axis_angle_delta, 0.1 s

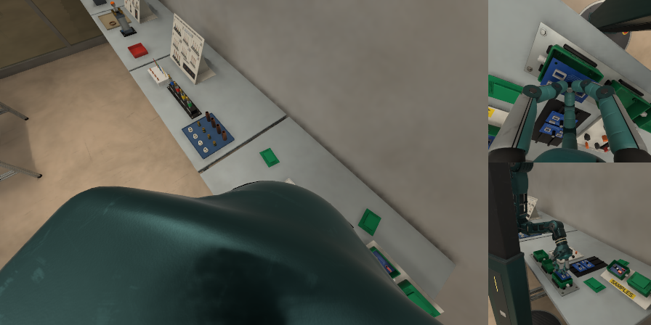R 56 -264 80, 0 0 -100, 45 89 0, 8, tips 0 -12 152, 11 6 152, -10 6 152. Base. Camera 85 27 859, 39 19 -90, 43 -90 0

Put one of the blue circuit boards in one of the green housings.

position: -0.5 0.1 -0.3; rotation: 0.42 0.87 -0.26 0.7; gripper: 0.0; thumb: 0.0 1.0 -0.5; index: -1.4 -0.8 -0.9; middle: 1.4 -0.8 -0.9
base: 0.0 0.0 0.0
